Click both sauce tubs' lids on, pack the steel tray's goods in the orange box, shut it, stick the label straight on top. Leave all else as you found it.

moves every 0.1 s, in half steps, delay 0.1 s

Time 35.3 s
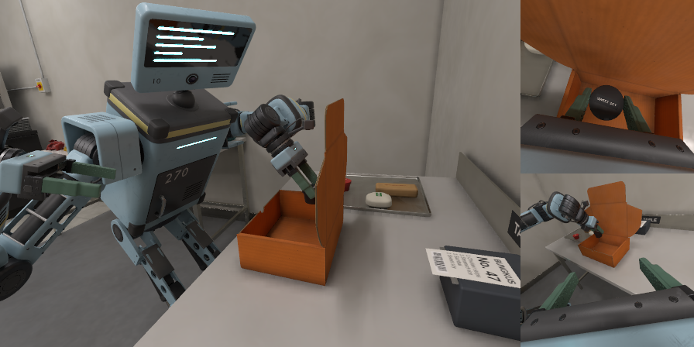C517 R429530362591533526529495405110e351580371 L533563404556579476460501408056e534525488

L509580497
L500570500
L498554500
L498538500
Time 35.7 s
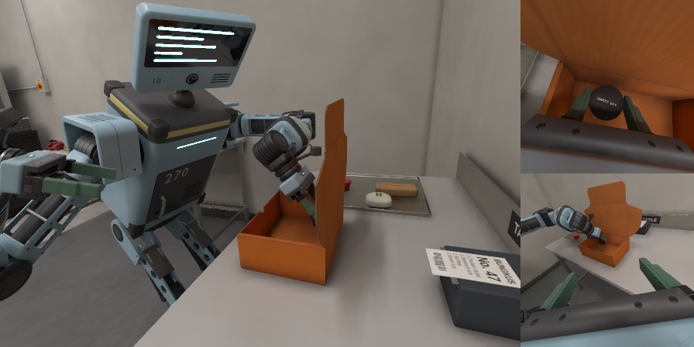C517 R429530362591533526529495405110e351580371 L536577404557579475460500408056e535532488

L500526500500500500510
L500512500
hold
hold
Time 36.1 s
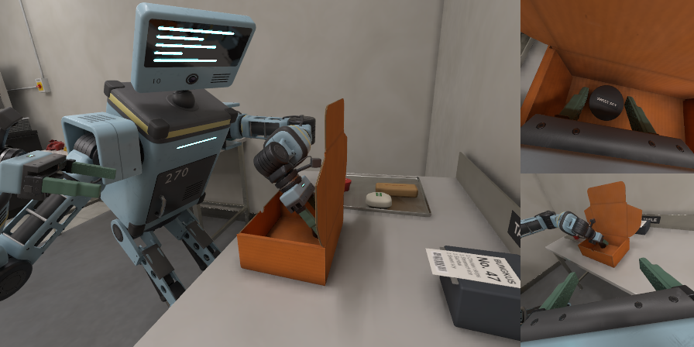C517 R429530362591533526529495405110e351580371 L535583404557579475460500408066e534535488

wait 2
L500480500e502482502
L498456502e503470505
L491430505e503460505
L480418511e500456500
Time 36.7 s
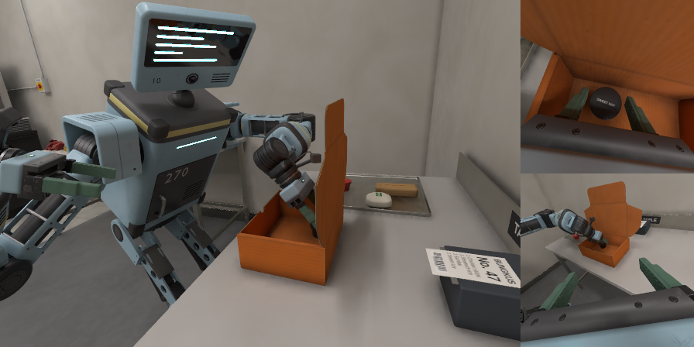C517 R429530362591533526529495405110e351580371 L535579404557579475460500408066e535532488

L466416525500502502500e503454509
L461432544501502504505
L491458567505504507500
L530482582507506509503
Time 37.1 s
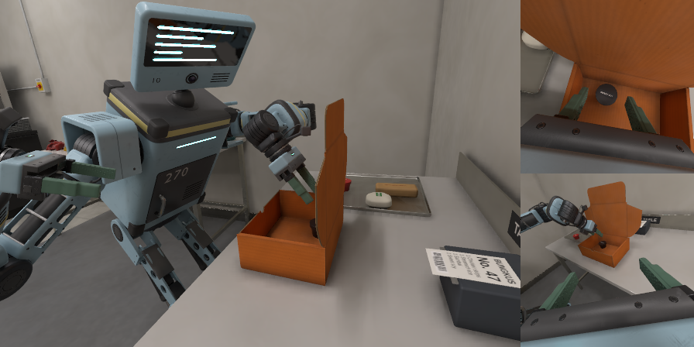C517 R429530362591533526530495405110e351580372 L528561411555580475458500409071e537522494

L553494589506508511500
L557498590508508513500
L557502588508508513500
L557504588508508511504
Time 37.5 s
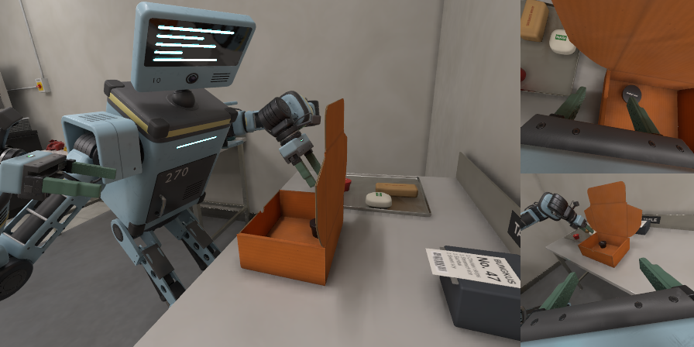C517 R429530362591533526530495405110e351580372 L539560430546585476453501412074e544524516

L557510588506510511500e507508606
L557514586506510511500e500506601
L557518586508508511500e493506592
L558520584508508511500
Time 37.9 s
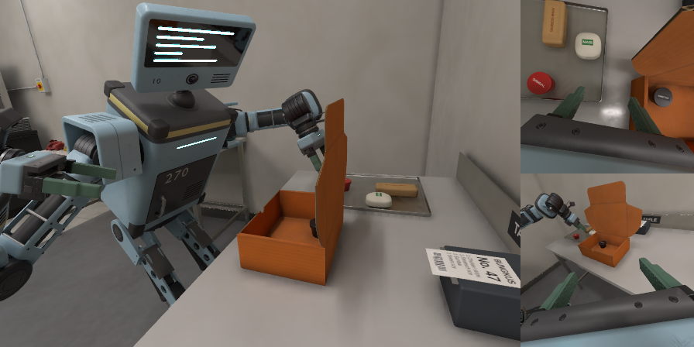C517 R429530362591533526529495405110e351580371 L550562446538589477447501415078e545525533

L558524584506508511500
L555528586506508511500
L549532585508508511500
L542534578508508511500
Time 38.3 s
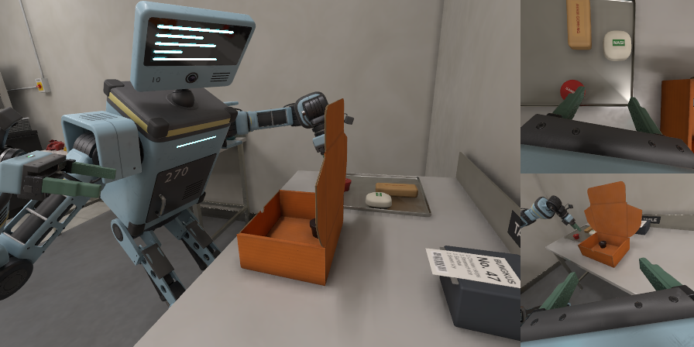C517 R429530362591533526530495405110e351580372 L562567464529594480442501419078e542528551

L531530562505506509500
L521522544503504505500
L509512522502502502500
hold
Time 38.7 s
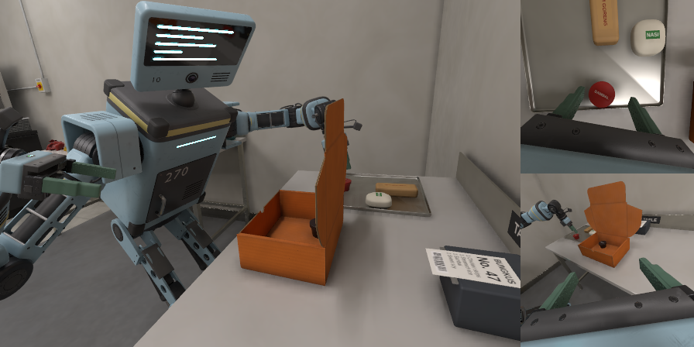C517 R429530362591533526529495405110e351580372 L569573478522596483438500421078e538530562

hold
L500500500
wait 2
L500512500
L500526502
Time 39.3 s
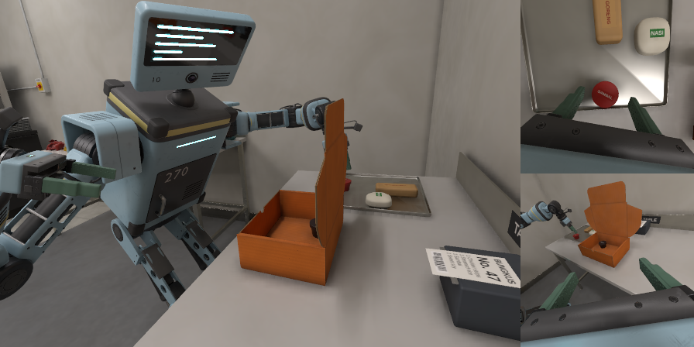C517 R429530362591533526529495405110e351580372 L569573479522596483438500422078e538530562

L498536502
L498536500
L500534500
L500528500
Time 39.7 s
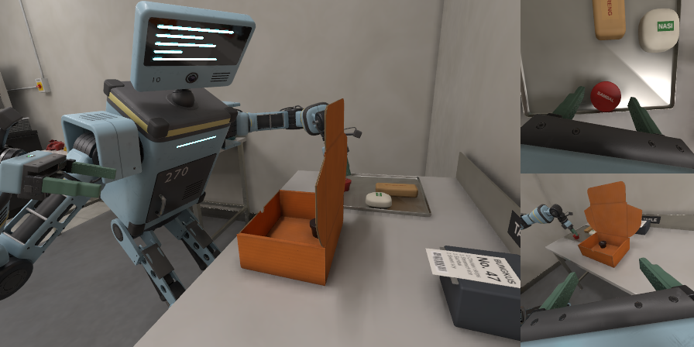C517 R429530362591533526529495405110e351580372 L569580479522596483438500421078e537533563

L500516500
hold
hold
L500500500500500500475
hold
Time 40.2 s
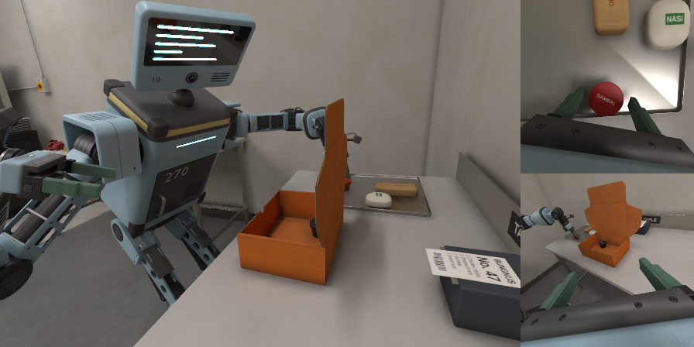C517 R429530362591533526529495405110e351580372 L569584479522596483438500421078e537534563

hold
hold
hold
hold
L500478500e502484498
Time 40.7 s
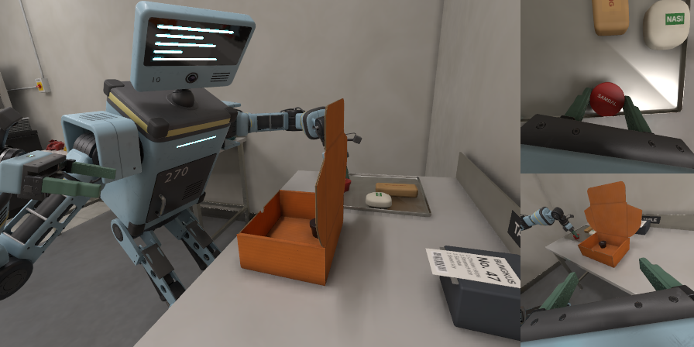C517 R429530362591533526529495405110e351580372 L569584479522596483438500421056e537534563

L500454500
L498424498
L493408491
L475418468
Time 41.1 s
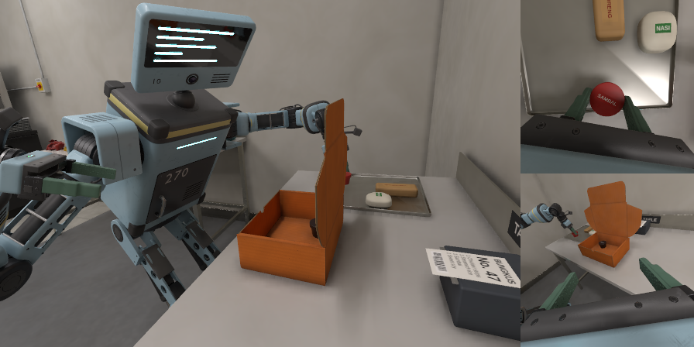C517 R429530362591533526529495405110e351580371 L569575479522596483438500421056e538530562

L456440442502498500500
L443460424502496500500
L438472419e520476422
L436480417498498500500
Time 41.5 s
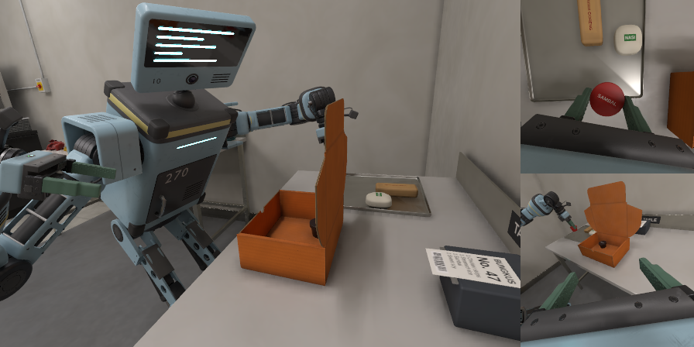C517 R429530362591533526529495405110e351580371 L561561468522596484439501421056e542526552

L434484419498498500500
L432492418500498502500
L432492416500498502500
L432496418500496500500e500484411
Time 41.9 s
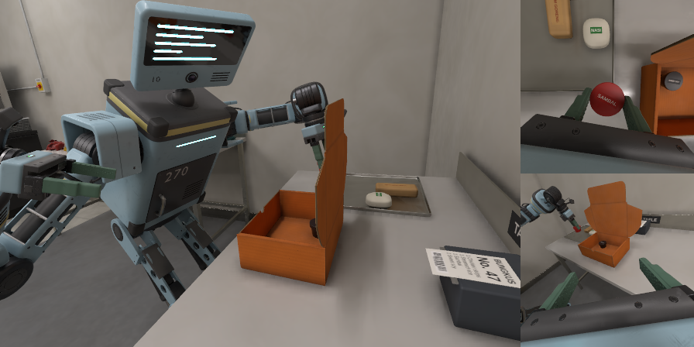C517 R429530362591533526529495405110e351580372 L545557448522596484441500419056e545522529

L432500420e493484406
L432502420500498500500e488488409
L430502418498498500500
L432504420498498500500
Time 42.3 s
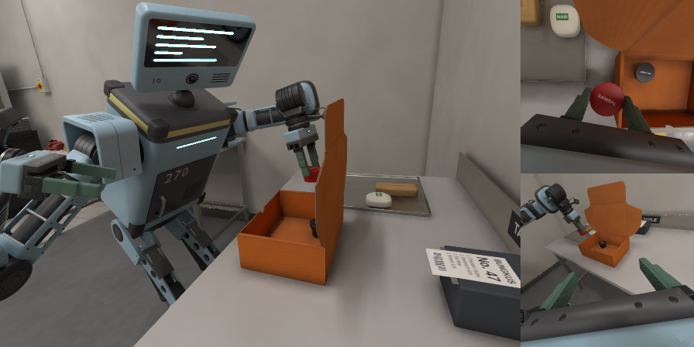C517 R429530362591533526529495405110e351580371 L532557433522596485442500418056e543519514

L435504427500498500500
L449502441500498500500
L464500460
L483500479
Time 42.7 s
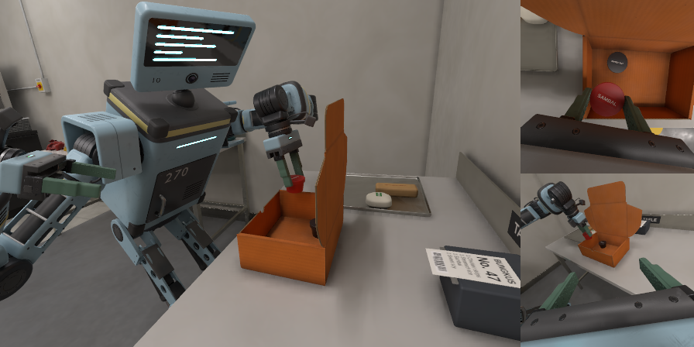C517 R429530362591533526529495405110e351580372 L518558418523596485444501417056e537518495

hold
L500500500
hold
hold
hold
